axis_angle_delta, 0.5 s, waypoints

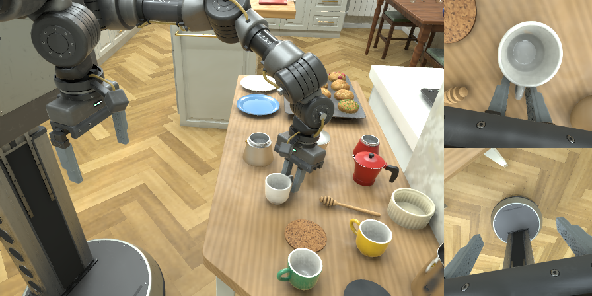R 374 -101 1079, 0 0 -100, 0 -100 0, 110. L 660 195 877, -7 -12 -99, -89 46 1, 24. Camera 758 -433 1425, -34 74 -58, 91 41 0

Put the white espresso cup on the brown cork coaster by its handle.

right position: -0.1 0.0 0.0
left position: -0.1 0.0 -0.3; rotation: -0.05 -0.87 0.48 0.3; gripper: 0.0
